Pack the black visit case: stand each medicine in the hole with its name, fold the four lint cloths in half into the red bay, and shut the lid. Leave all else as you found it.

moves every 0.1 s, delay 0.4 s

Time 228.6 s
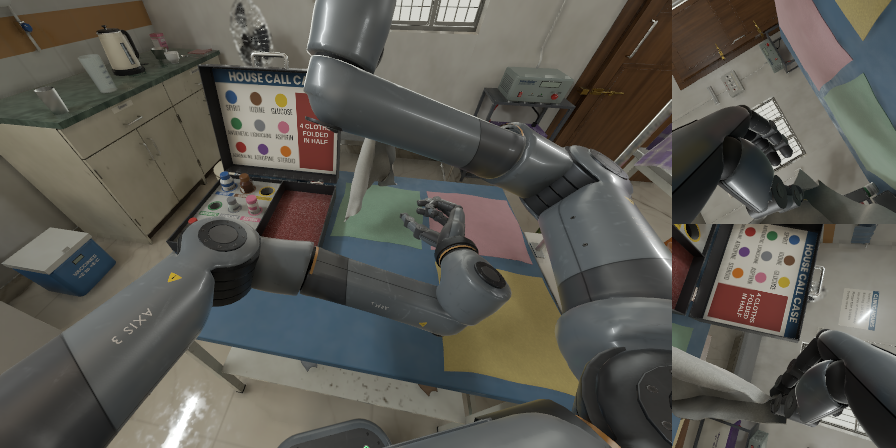C546 R518541371566557549441500581000t515536624i524548624m506547625r486543556e578553317 L542592349444517581418500443034t516478624i526428624m506428624r487460566e462566298 E489546

hold
hold
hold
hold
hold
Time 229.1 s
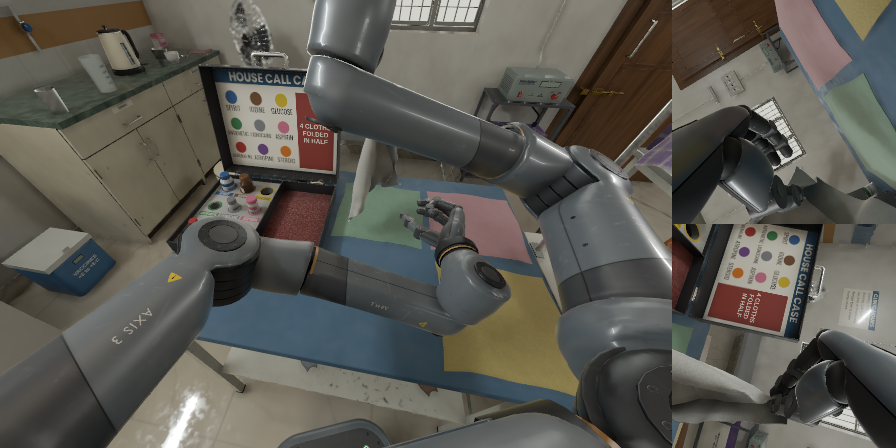C546 R518540371566557549441500581000t515536624i524548624m506547625r486543556e578553317 L542592349444517581418500443034t516478624i526428624m506428624r487460566e462566298 E489546

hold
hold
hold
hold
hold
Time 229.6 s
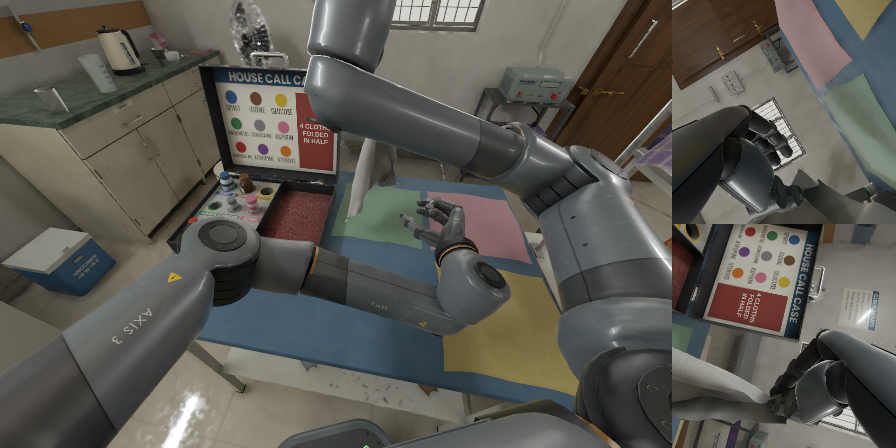C546 R518540371566557549441500581000t515536624i524548624m506547625r486543556e578553317 L542592349444517581418500443034t516478624i526428624m506428624r487460566e462566298 E489546

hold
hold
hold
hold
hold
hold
